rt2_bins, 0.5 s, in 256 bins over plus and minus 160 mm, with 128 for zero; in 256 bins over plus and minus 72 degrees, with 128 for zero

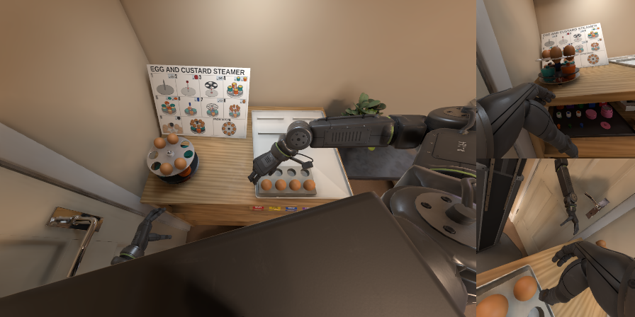R 311 -160 104, 0 0 -100, -19 98 0, 53, tips 13 7 105, 20 72 105, 5 72 105, -8 34 56, -18 33 50. L 265 216 9, 27 -57 -78, -96 -9 -27, 81, tips 13 10 103, 18 -89 104, 3 -90 105, -11 -90 102, -24 -88 86. Base. Head -15 60. Camera 115 -18 631, 48 -13 -87, -26 -97 0

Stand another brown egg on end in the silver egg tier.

0 124 117 119 128 128 131 88 128 128 128 128 128 128 128 128 128 128 128 128 128 128 128 128 128 128 128 128 128 0 128 128 128 128 128 128 128 128 128 128 128 128 128 128 128 128 128 128 128 128
